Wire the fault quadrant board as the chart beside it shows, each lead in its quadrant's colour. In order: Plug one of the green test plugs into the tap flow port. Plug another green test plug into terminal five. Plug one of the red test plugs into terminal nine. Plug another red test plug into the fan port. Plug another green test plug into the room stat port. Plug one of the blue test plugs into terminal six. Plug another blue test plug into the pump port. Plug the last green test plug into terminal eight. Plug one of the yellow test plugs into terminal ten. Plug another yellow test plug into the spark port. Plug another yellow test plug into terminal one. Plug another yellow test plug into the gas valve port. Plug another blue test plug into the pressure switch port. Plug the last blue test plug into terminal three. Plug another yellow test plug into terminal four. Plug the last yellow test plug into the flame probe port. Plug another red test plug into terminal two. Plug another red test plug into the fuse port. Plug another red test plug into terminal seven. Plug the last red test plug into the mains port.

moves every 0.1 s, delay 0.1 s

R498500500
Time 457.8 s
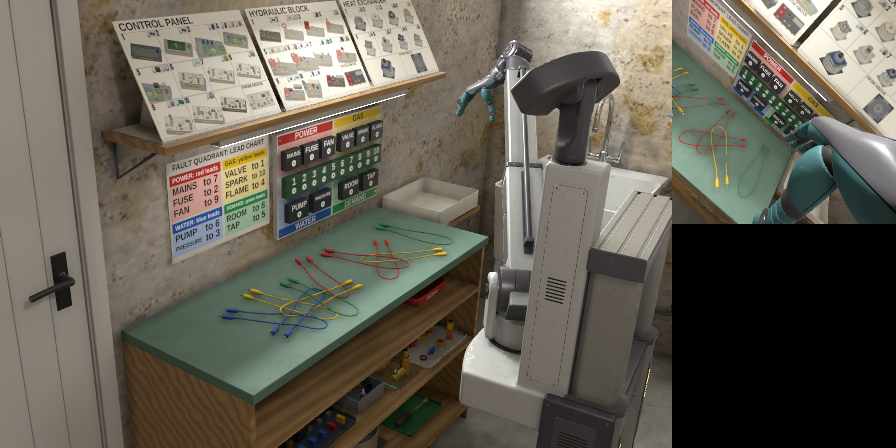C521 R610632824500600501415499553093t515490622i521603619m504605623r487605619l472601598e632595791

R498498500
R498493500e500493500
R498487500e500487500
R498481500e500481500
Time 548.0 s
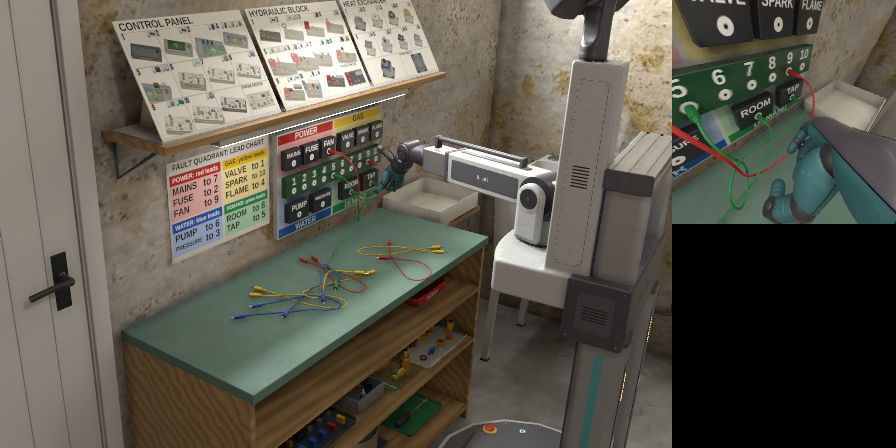C521 R536708853447585494514516598020t517521605i517575605m506536587r492532578l481532570e575662809

R501495463501480501500
R498496464501480501500
R496498465501480500500
R493500466501480500500
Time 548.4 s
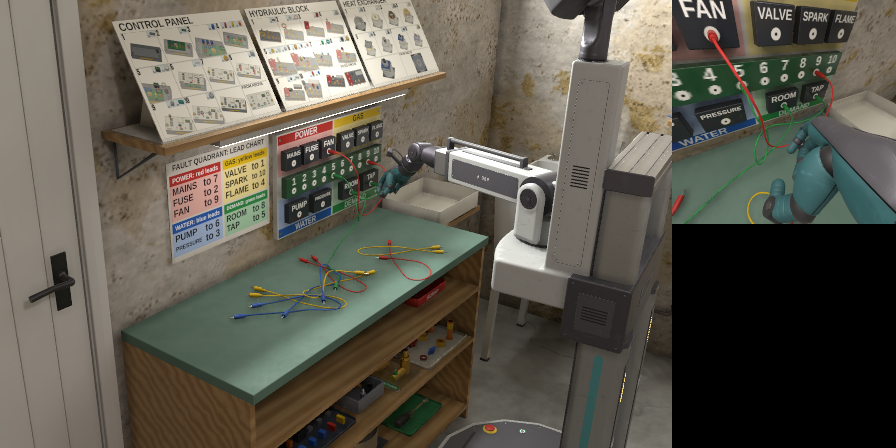C521 R537706837450585481485513598020t517521605i517575605m506536587r492532578l481532570e583661800

R490501467500480501500
R488503468500480501500
R486505469500480501500
R484506470501480501500
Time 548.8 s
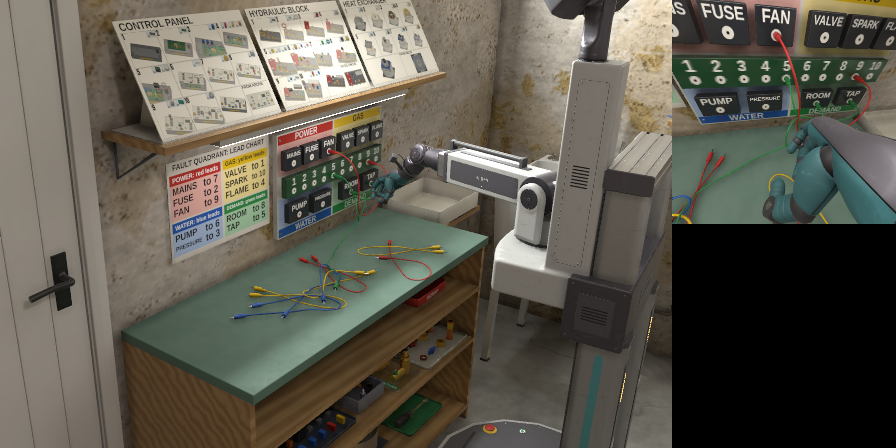C521 R533706822457585470458511590020t517521605i517575605m506536587r492532578l482532570e584662794

R481507471501479501500
R479509473501480501500
R477511475500480501500
R475513476500480501500
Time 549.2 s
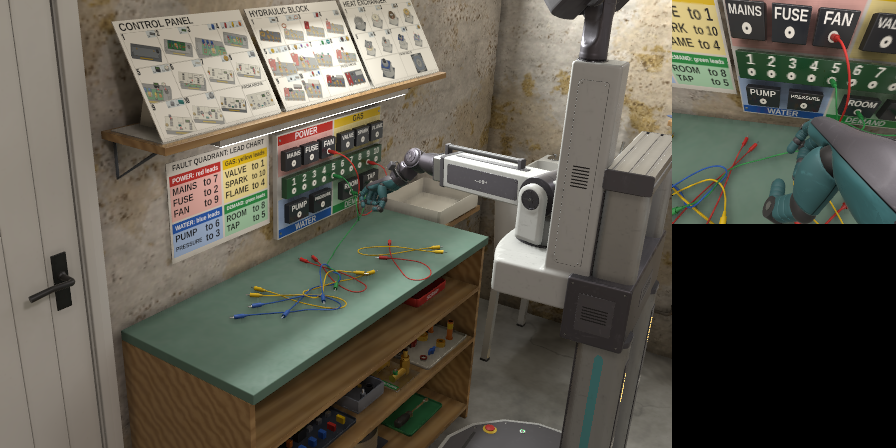C521 R525710809466585461434508575020t517521605i517575605m506536587r492532578l481532570e580664791

R474514478500480501500
R473515479501480501500
R472517479501480501500
R471517480500480501500
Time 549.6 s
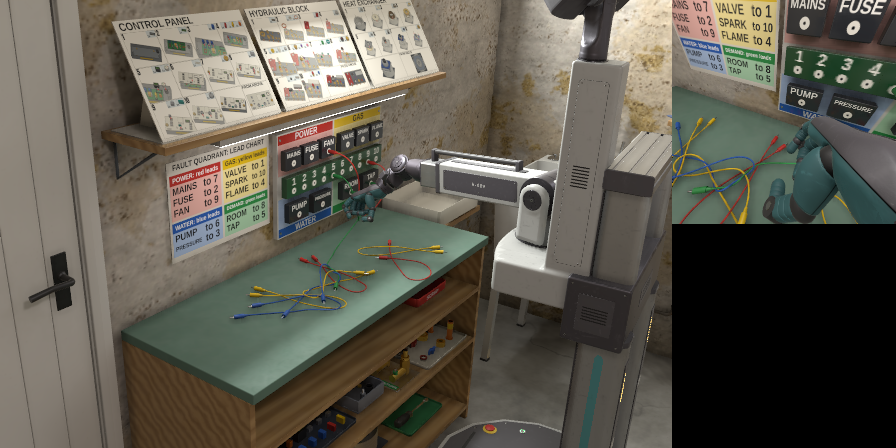C521 R515716799478586454415506552020t517521605i517575605m506536587r492532578l481532570e571669792

R471517482500481501500
R470519482501480501500
R471519482501480501500
R473517484500482501500
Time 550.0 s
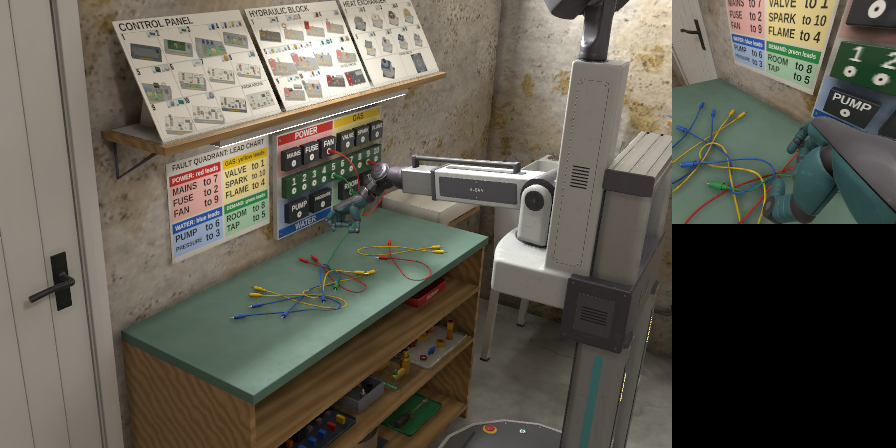C521 R504723791490587451403504526020t517521605i517575605m506536587r492532578l482532570e557676795

R478514487500486501500
R485510492500490501500
R492505496500495501500
hold
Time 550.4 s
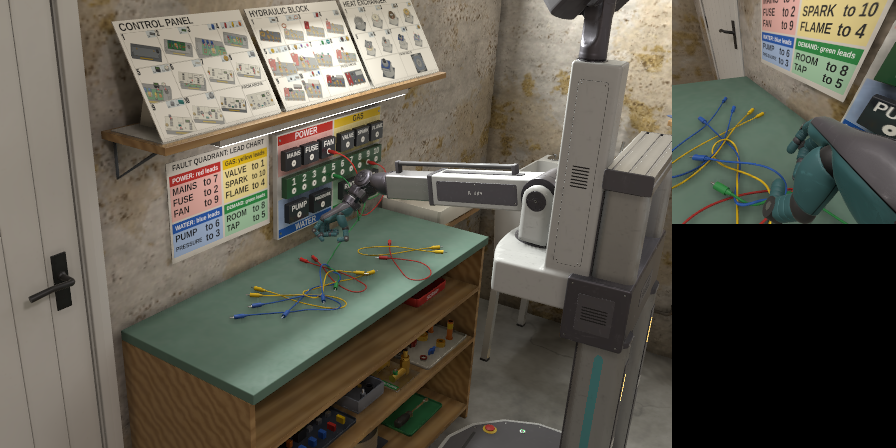C521 R496728786499587450400503507020t517521605i517575605m506536587r492532578l481532570e544681796

hold
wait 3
R501500501
hold
R500500501
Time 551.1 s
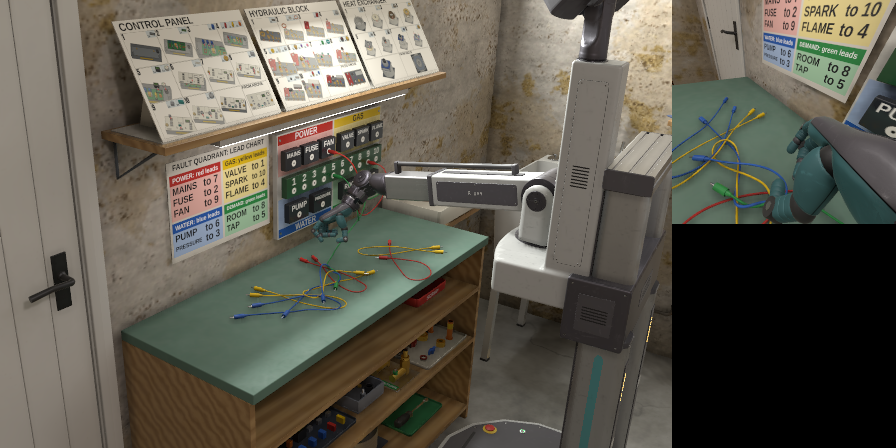C521 R496728786498587450400502507020t517521605i517575605m506536587r492532578l481532570e544681796

hold
hold
R498505491500498500500
R496510479500495500500
R494516467500493500500
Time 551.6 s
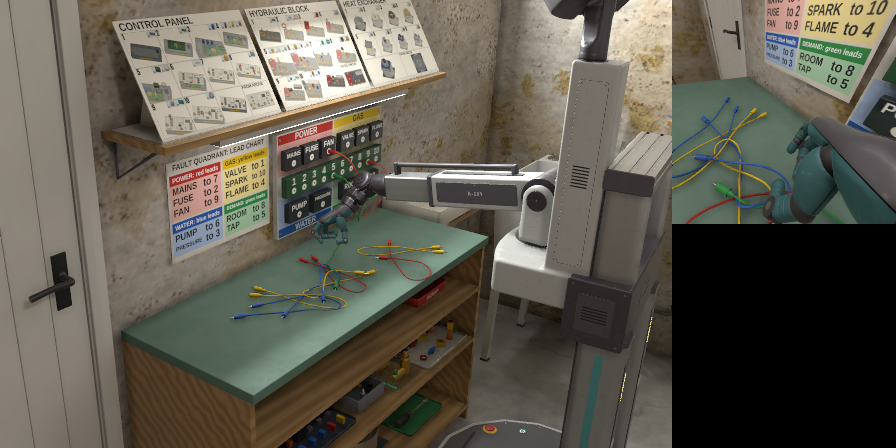C521 R495730783499587450400502505020t517521605i517575605m506536587r492532578l481532570e543682796

R492519459500492500500
R492520456500492500500
R492521454499491499500
R492520456499492500500
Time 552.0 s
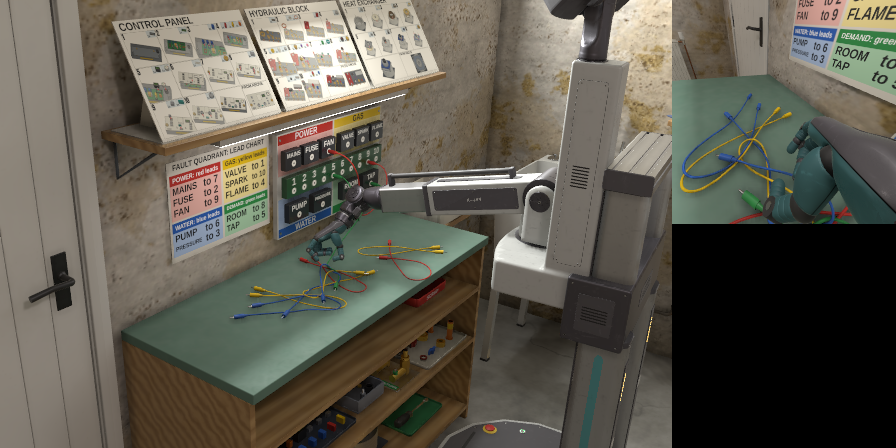C521 R493738765506587451400502493020t517521605i517575605m506536587r492532578l481532570e539688784

R492519460500492500500
R494515467500494500500
R495510477500496500500
R498505489499498500500
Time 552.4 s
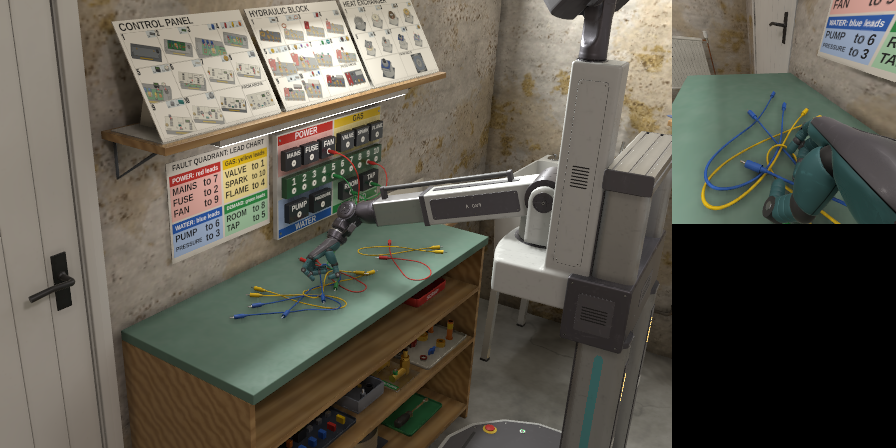C521 R490745749511587452401503483020t517521605i517575605m506536587r492532578l481532570e533695772

hold
hold
hold
R502506494500502500500t500501499i500498500
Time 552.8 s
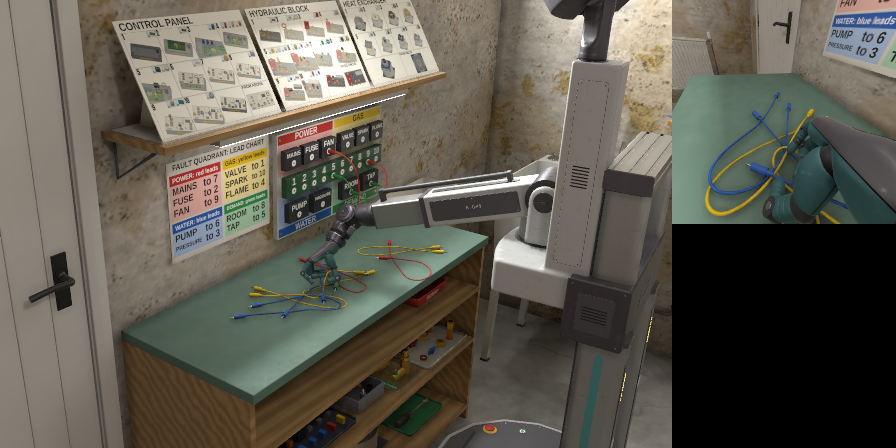C521 R489746747512586451402503482020t517521605i517575605m506536587r492532578l481532570e532696770

R504512486500504501500t500505499i500495500
R504515483500504501500t501508499i501492500
R504515485500503500500t501509499i501493500
R502513490t500503498i501496498m500500499r500499498l501500499
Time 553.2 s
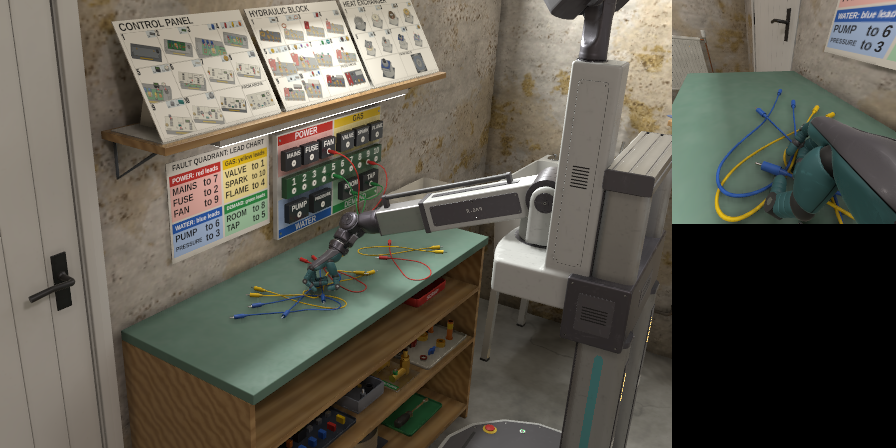C521 R491751742509587451401502486012t517526604i517570605m506536587r492532578l482532570e535700765

R501511494t499496500i500499500m500500501r500500499l501500500
R498506498t500497500i500497500
R496501500t500501501m500500501l500500501
R495500500t500504500i500497500
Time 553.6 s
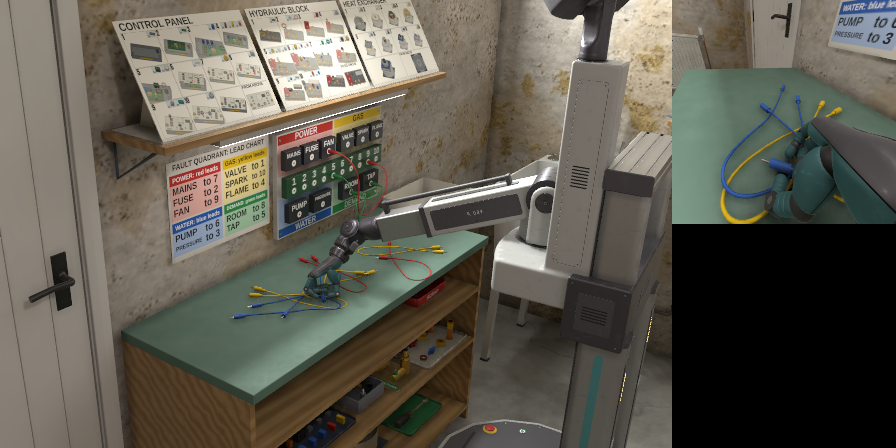C521 R491755739509587451401502487010t517526604i518566605m506536587r492532578l482532570e535703762

R496500500t500504500
R497501501t501504498i501495497m500500499r500499499l501500500
R499502501t501511495i502488493m500498496r500499496l501500497
Rt502516492i504483489m500498496l502499496
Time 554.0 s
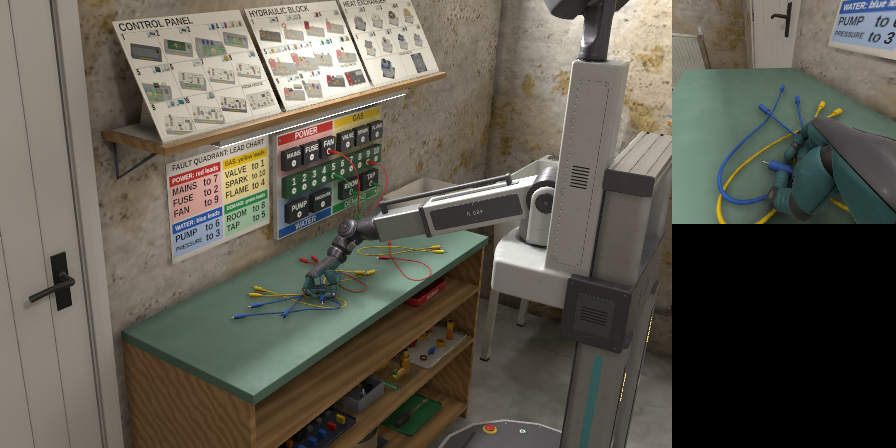C521 R489755739509587451401503487003t518531603i518562603m506536587r492531578l482532570e533703762

Rt499499502i499504503m500501501r500500501l500500502
Rt499497502i498508505l500501502
Rt500496502i498509505l500501502
Rl500501501
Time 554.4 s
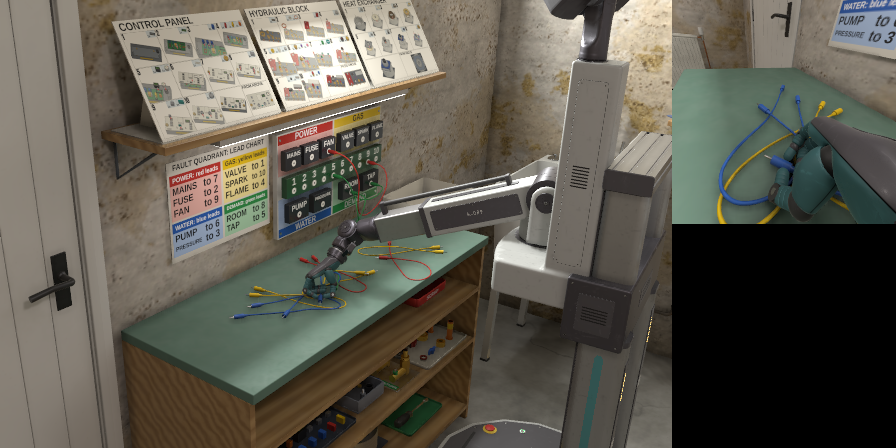C521 R489755739509587451401502487002t517533604i518563605m506536586r492531578l482532569e533704762

Ri500501500
R500502501t500504500i501495499
R500506501t500505499i501494498l500500501
R500507501t500505500
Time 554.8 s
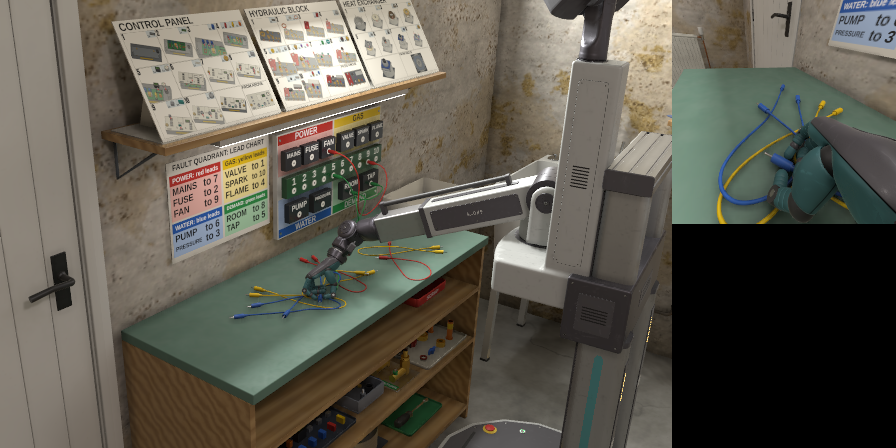C521 R489756739509587451401502487002t518532604i518563605m506537587r492531578l482532570e533704762

R500506501t500502500i501495499
Rt499498500
R499503500t499502498i500497498
Rt500511495i502490494m500498497r500499496l501499497
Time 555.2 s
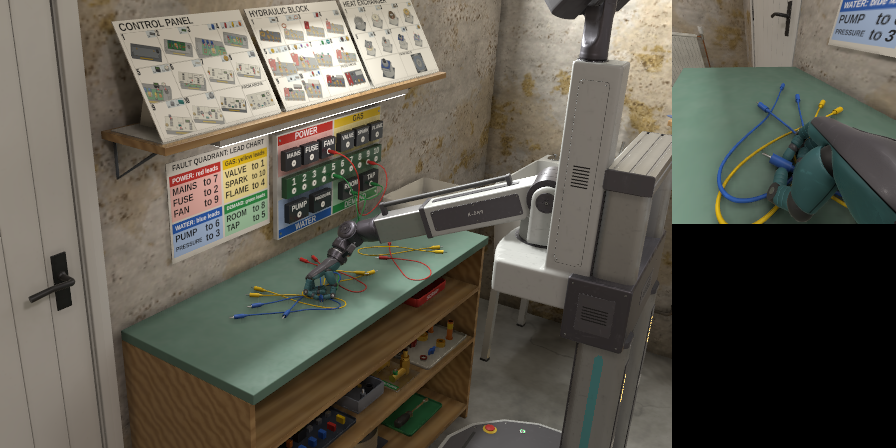C521 R489756739509587451401502487000t519533604i519558604m506536586r492531578l482532570e533705762

Rt501518490i503485489m500498496l502499496
Rt501520489i503483488m500498496r500499496
Rm500498496r500499496l502500496
Rm500498496r500499496l501499496
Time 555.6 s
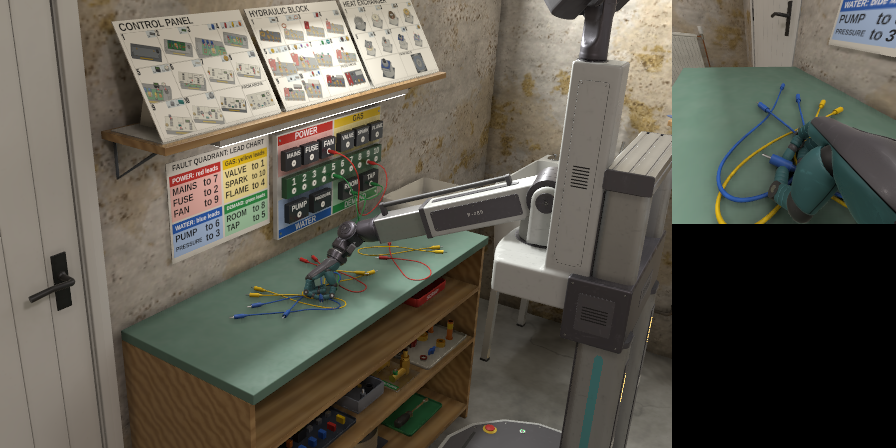C521 R489756739509587451401502487000t519535603i520556603m506535582r492530575l483531566e533705762

R500502501t501519488m500499496r500499496l501499496
Rm501499496r500499496l501499496
R500501501t501516490i503485490m501499496r500499496l501500496
R500496501t500513492i502488492m500499496r500499496
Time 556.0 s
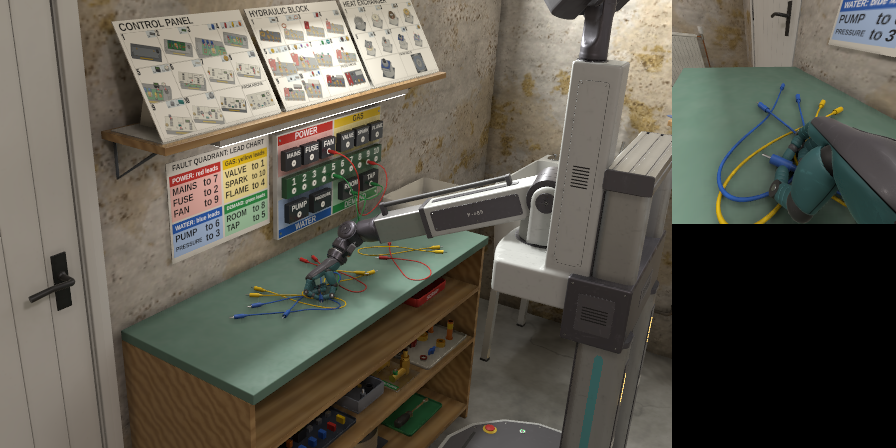C521 R489756739509587451401503487000t519536604i520557603m507534578r492529570l484530561e533705762

R500489501t500511494i502489494m500499496r500499496l500500498
R500479501499501501500t500508495i501492495m500499496r500500496l500500498
R499470500496502501500t501504498i501495497m500499496r500500496
R499464500490503501500t500503498i501495497m500500497r500501498l500501500
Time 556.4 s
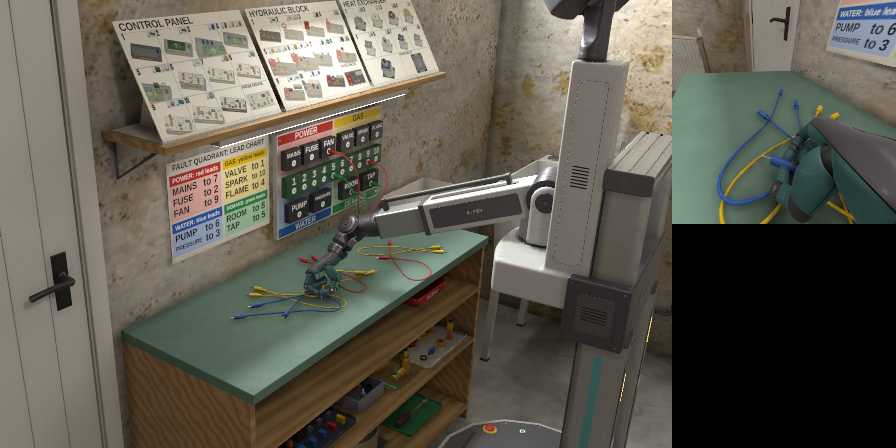C521 R489750739507586450401502488000t518536604i519558604m507532573r492528566l483530558e534701762

R498461501486504501500m500501500l500501502
R498459501483506501500t500504497r499501499
R497457501482507502500i501493496m500500501
R497455500481508501500t501505497r499500498l501500500
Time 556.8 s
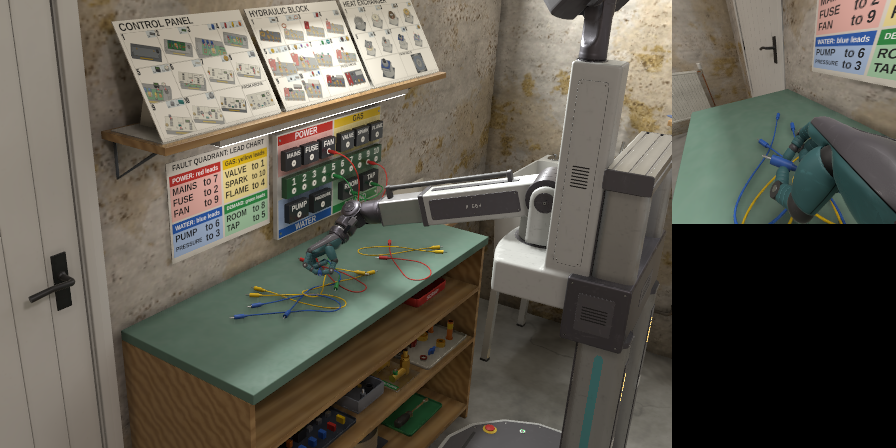C521 R488732738502575433400498495000t517536604i519559604m507533572r492529566l483531558e536692765

R497453501481508501500t501506497i502492496m500500499
R497452501482508500500m500500498r500500497
R496451501483508500500l501500500
R496451500484509499500
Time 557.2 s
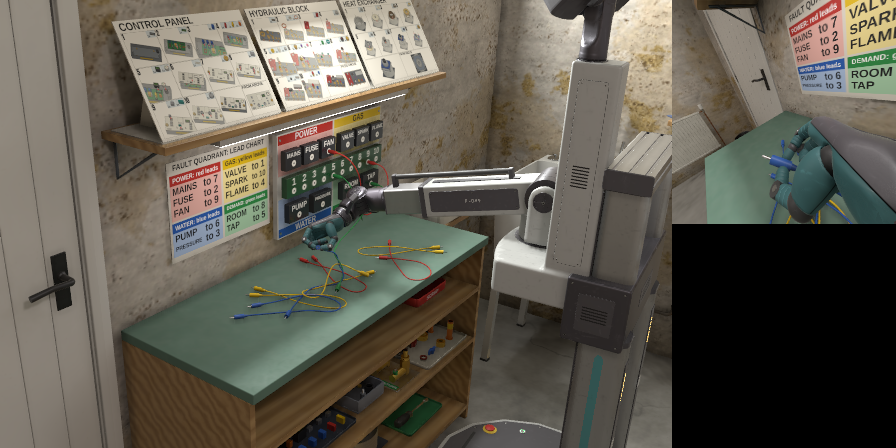C521 R486712738492556417400498508000t518536604i520558605m507533571r492529565l483531557e539683768

R496451500485509499500
R497451501486509499500
R497451501487509499500
R497450501488510498500
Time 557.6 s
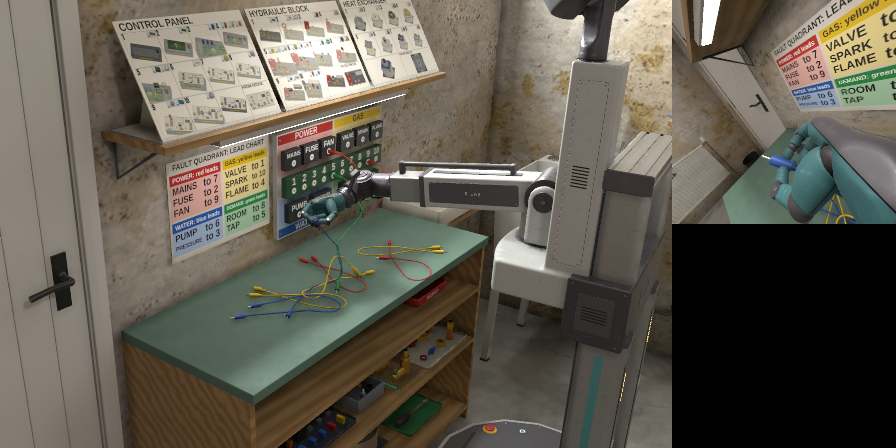C521 R484690737482538409402502521000t518536604i520558605m507533570r492529564l483531557e543672767

R497451501489510498500
R498450501490510498500
R499457501492509499500
R499476501495505500500
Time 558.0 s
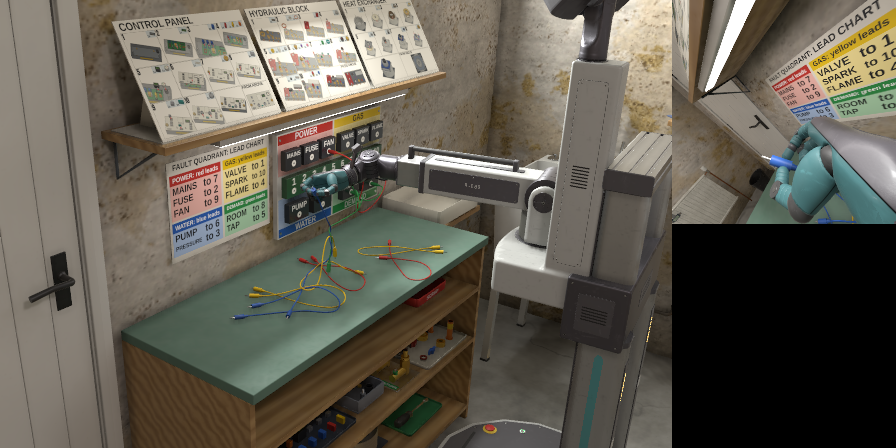C521 R483669737470526408406509534000t517536604i520558605m507533570r492529564l483531557e547659764

R499493501
hold
hold
hold
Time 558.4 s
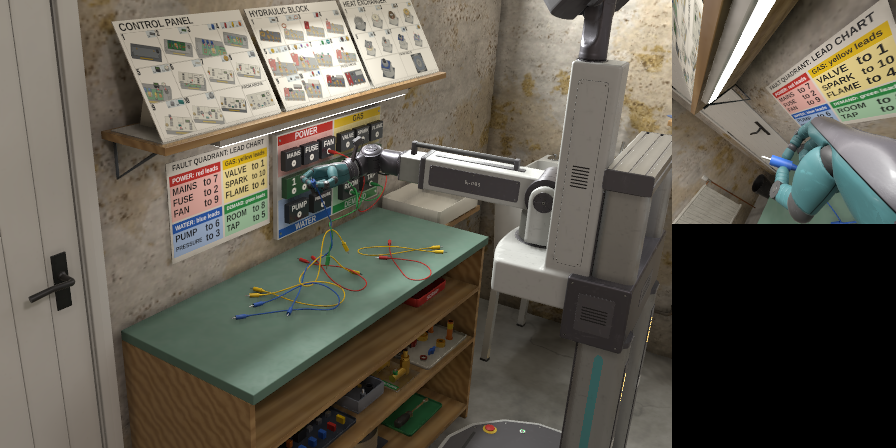C521 R483665737467523408407510536000t517536604i520558605m507533570r492529564l483531557e548655763

hold
hold
hold
hold
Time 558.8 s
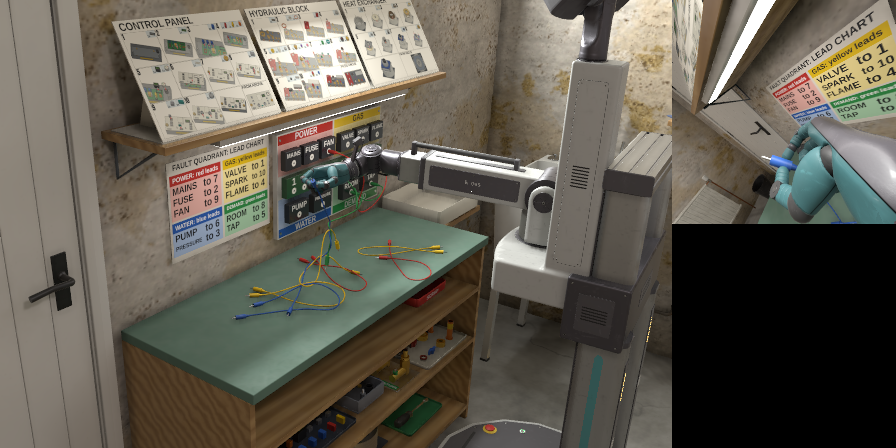C521 R483665737467523408407510536000t517536604i520558605m507533570r492529564l483531557e548655763

hold
R493496492500502500500
R486492482499503499500
R482489475498504499500
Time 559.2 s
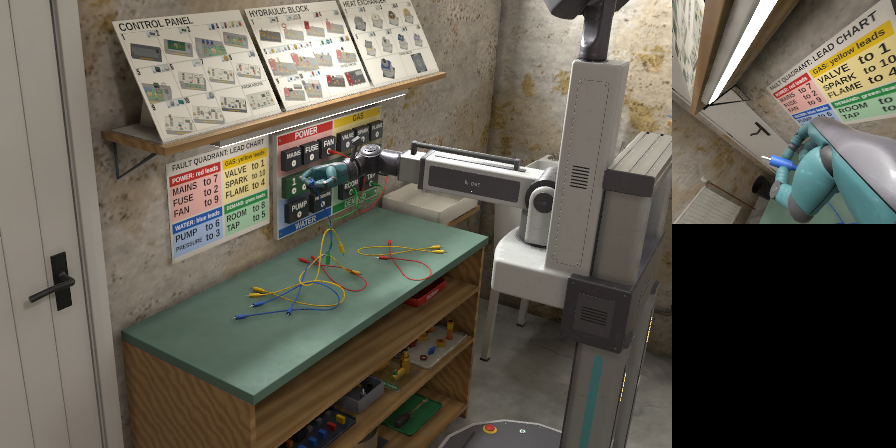C521 R481664735466523409408510537000t517536604i520558605m507533570r492529564l483531557e548654762

R481488474498505499500
R480488474498505500500
R480488473498505500500
R480488473498505500500
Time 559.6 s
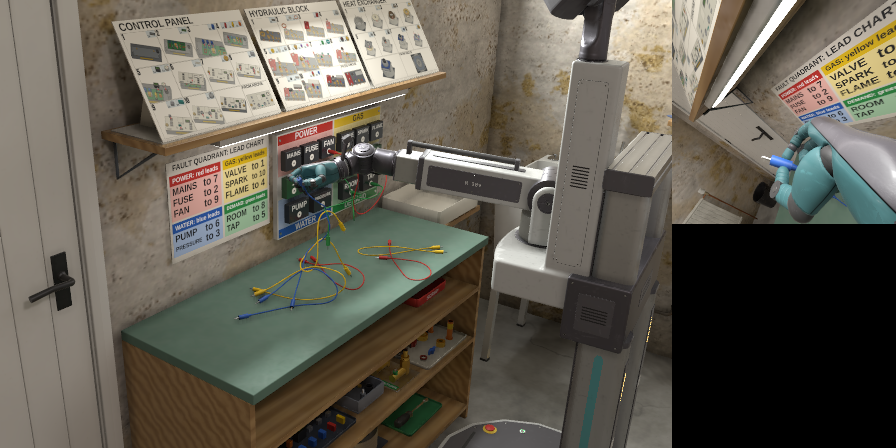C521 R472659724460521411410512543000t517536604i520558605m507533570r492529564l483531557e542651751

R480488473498505499500
R480488473498505499500
R481488473498504500500
R482489476498504500500
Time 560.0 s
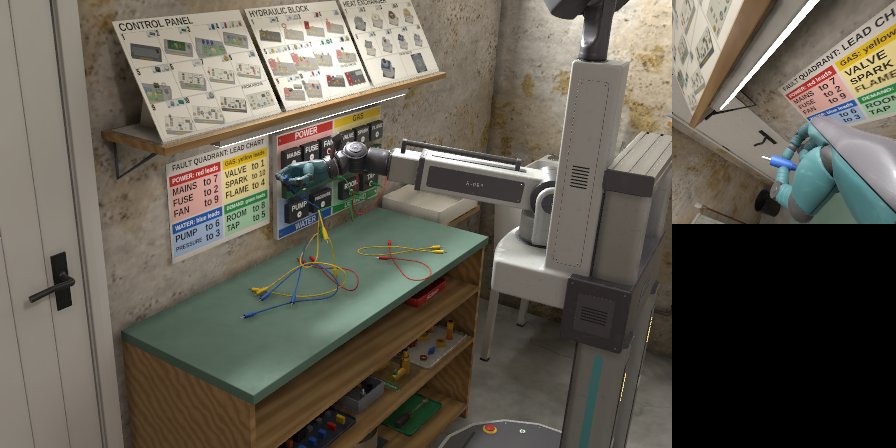C521 R464654712455519413414514548000t517536604i520558605m507533570r492529564l483531557e536647739

R484490479498504500500
R490493488499503500500
hold
R500499501
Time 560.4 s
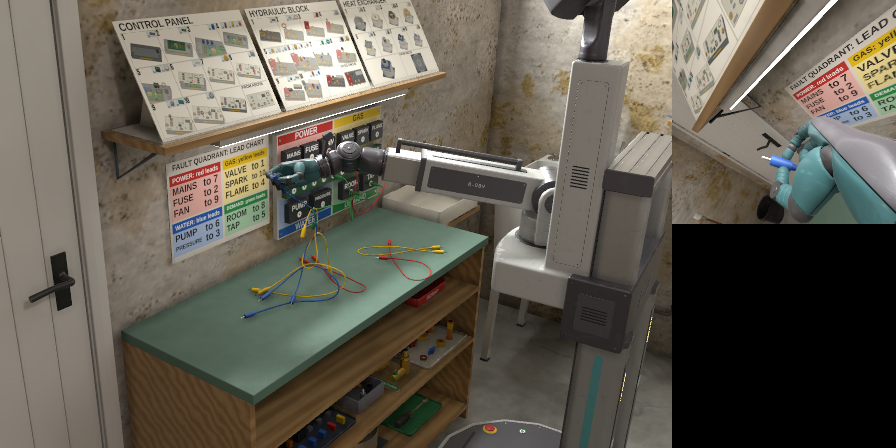C521 R458651705451518415416515552000t517536604i520558605m507533570r492529564l483531557e532644731

hold
hold
hold
hold
